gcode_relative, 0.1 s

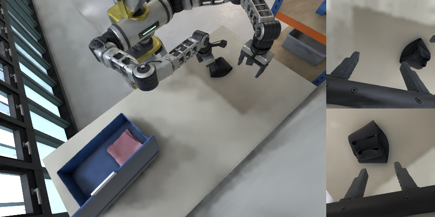R 361 170 101, 14 31 -94, 90 -43 0, 55. L 530 221 181, -1 0 -100, -100 -1 1, 85. Base. Camera 724 -338 883, -39 19 -90, 63 77 -11

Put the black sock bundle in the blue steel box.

T1 G91 G1 X-1.2 Y14.3 Z-1.5 A0.3 B-0.3 C1.3 S55.3
